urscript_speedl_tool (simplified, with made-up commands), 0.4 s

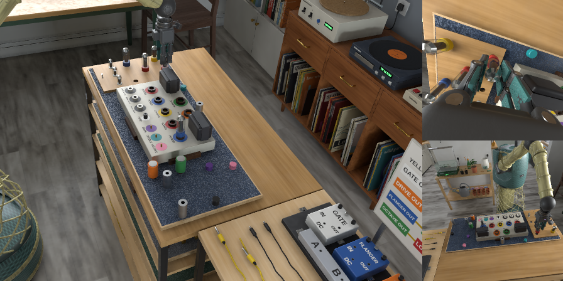R -115 975 1592, 1 100 1, 43 0 -90, 27. Base. Camera 1096, 6 67 74, 100 -8 0

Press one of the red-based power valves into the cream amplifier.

speedl(in_tool([-0.025, 0.086, -0.192, 0.00, 0.00, 0.00]), a=5)
rq_move(223)
set_base([0.000, 0.000, 0.000])
